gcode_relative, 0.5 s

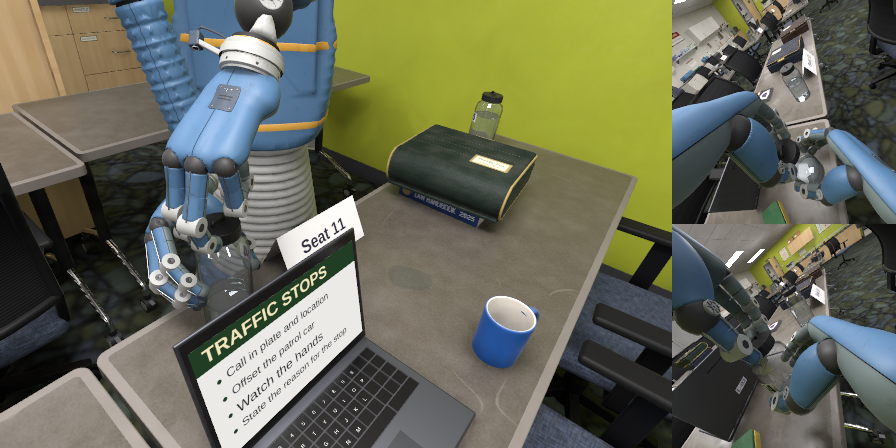R 827 -8 97, 64 63 -43, 70 -71 0, 78, tips 27 23 198, 36 127 200, 7 126 200, -22 124 193. L 828 -8 205, 1 2 -100, -93 37 0, 55, tips 27 -33 198, 42 -113 199, 10 -115 199, -18 -69 90. Camera 1342 105 559, -82 11 -57, 9 99 7

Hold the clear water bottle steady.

T1 G91 G1 X0.2 Y0.4 Z-0.5 A0.0 B0.0 C0.0 S62.9
T2 G91 G1 X-0.4 Y1.9 Z0.0 A-0.4 B0.3 C-23.9 S40.4
T2 M100 (thumb) -1.7 0.3 0.1
T2 M100 (middle) 1.1 -0.3 0.0
